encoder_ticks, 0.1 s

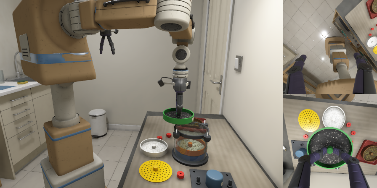R joints 93 71 -106 107 -76 -3 83, 315 -453 206, 0 1 -100, 74 67 1, 12, tips 0 -15 146, 0 14 146. L joints 128 13 -95 105 -83 36 -88, 327 117 444, 0 0 -100, 0 -100 0, 126, tips 0 75 146, 0 -74 147. Torso joints 670. Base. Camera -247 -875 467, 63 73 -25, 76 -65 -2
3101,2858,840,3264,1183,2016,2993,12,0,-15,146,0,14,146,3500,2197,962,3239,1098,2459,1047,126,0,75,146,0,-74,147,670,0,0,2048

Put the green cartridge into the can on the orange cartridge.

3102,2848,845,3165,1180,2034,2964,0,0,-5,141,0,-1,139,3500,2198,962,3240,1098,2459,1047,126,0,75,146,0,-74,147,670,0,0,2048
